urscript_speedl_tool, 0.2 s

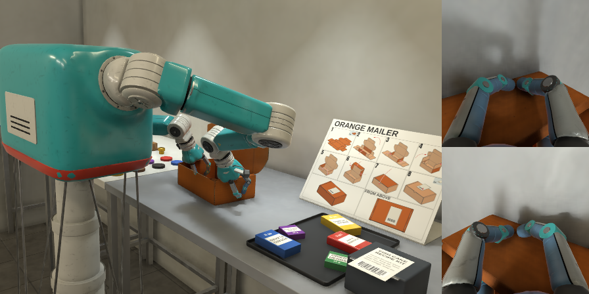R 78 420 1233, 40 87 30, -92 36 18, 12, tips 0 -12 120, 12 0 120, 0 13 120, -11 0 120. L -57 421 1434, 38 88 28, 15 -36 92, 16, tips 0 12 121, 10 0 121, 0 -17 120, -15 0 122. Base. Camera 448, 1 21 98, 100 -4 0

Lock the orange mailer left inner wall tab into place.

speedl(in_tool([0.000, 0.000, 0.000, 0.00, 0.00, 0.00]), a=5) # right
rq_move(254) # right
set_thumb([0.000, 0.000, 0.000]) # right
set_index([0.000, 0.000, 0.000]) # right
set_middle([0.000, 0.000, 0.000]) # right
set_ring([0.000, 0.000, 0.000]) # right
speedl(in_tool([0.008, -0.005, -0.010, 0.30, 0.21, -0.03]), a=5) # left
rq_move(254) # left
set_thumb([0.000, 0.000, 0.000]) # left
set_index([-0.004, 0.000, -0.006]) # left
set_middle([0.000, 0.000, 0.000]) # left
set_ring([0.000, 0.000, 0.000]) # left
set_base([0.000, 0.000, 0.00])
